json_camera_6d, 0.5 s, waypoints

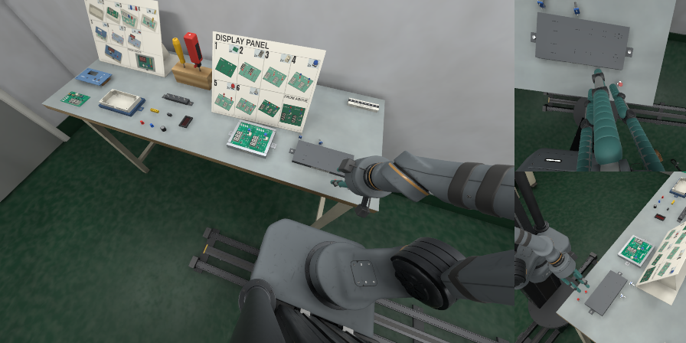R 284 21 632, 2 4 100, 85 -53 1, 40. Base. Camera 635, 0 -47 -88
{"arm": {"position": [0.284, 0.021, 0.632], "rotation": [-0.533, -0.845, 0.050, 0.846, -0.533, 0.006], "gripper": 0.040}, "base": [0.000, 0.000, 0.000]}

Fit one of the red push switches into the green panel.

{"arm": {"position": [0.289, 0.025, 0.638], "rotation": [-0.731, -0.676, -0.092, 0.674, -0.737, 0.050], "gripper": 0.040}, "base": [0.000, 0.000, 0.000]}
